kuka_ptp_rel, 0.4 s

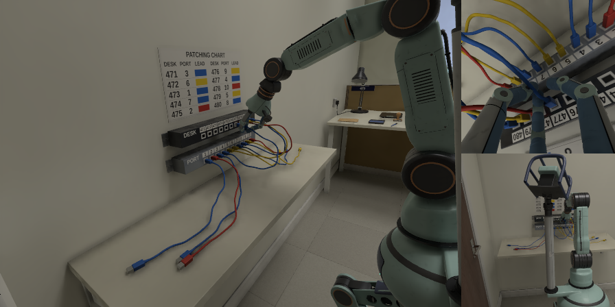R joints 3 -2 104 2 34 -28, 531 -25 198, 53 -2 -85, 78 41 48, 11, tips 0 -8 147, 20 11 146, -8 4 147. Torso joints 125. Base. Camera 42 728 413, 57 -75 -33, -80 -59 -6

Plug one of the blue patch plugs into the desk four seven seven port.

GRIP(1.6)
SET_index({index_x -12.2, index_y -7.2, index_z -3.1})
